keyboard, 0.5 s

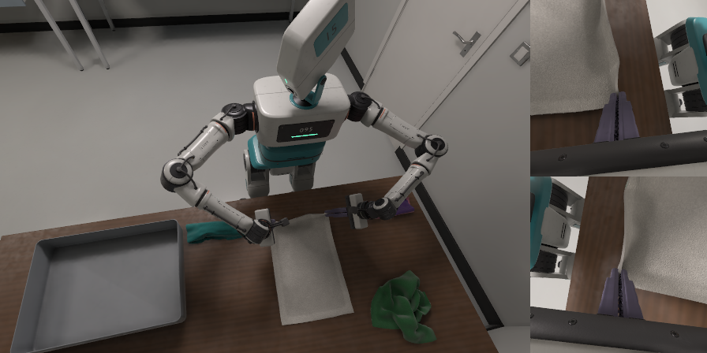R 95 1021 385, 27 86 44, 19 40 -90, 3. L 338 1022 435, -50 82 27, -18 -40 90, 2. Base. Camera 1888, 5 86 51, 100 -6 0

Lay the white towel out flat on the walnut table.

R> d3 f12 s14 i16 j3 x3 L> d3 f12 s15 i17 j3 x2
